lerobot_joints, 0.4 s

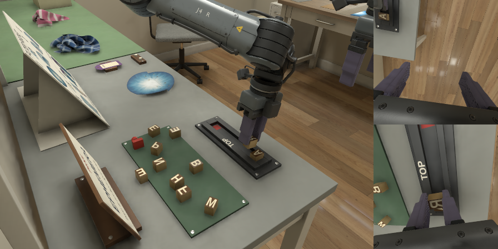R joints 16 30 -44 86 -78 -65 114, 347 -232 858, 0 -18 -98, -2 98 -18, 27. L joints 20 -10 -39 83 19 -106 21, 462 -37 1025, 0 0 -100, 0 100 0, 94. Torso joints 712. Camera 738 -671 1305, -68 44 -58, 55 84 0
{"right_j1.pos": 15.8, "right_j2.pos": 29.9, "right_j3.pos": -43.8, "right_j4.pos": 86.2, "right_j5.pos": -78.0, "right_j6.pos": -65.0, "right_j7.pos": 114.3, "right_grip.pos": 28, "left_j1.pos": 19.9, "left_j2.pos": -9.7, "left_j3.pos": -38.5, "left_j4.pos": 83.3, "left_j5.pos": 19.2, "left_j6.pos": -105.6, "left_j7.pos": 20.7, "left_grip.pos": 100, "t1.pos": 711.6}

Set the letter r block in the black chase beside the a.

{"right_j1.pos": 15.7, "right_j2.pos": 30.0, "right_j3.pos": -44.0, "right_j4.pos": 85.7, "right_j5.pos": -76.5, "right_j6.pos": -64.7, "right_j7.pos": 113.7, "right_grip.pos": 0, "left_j1.pos": 19.9, "left_j2.pos": -9.7, "left_j3.pos": -38.5, "left_j4.pos": 83.3, "left_j5.pos": 19.2, "left_j6.pos": -105.6, "left_j7.pos": 20.7, "left_grip.pos": 100, "t1.pos": 711.6}
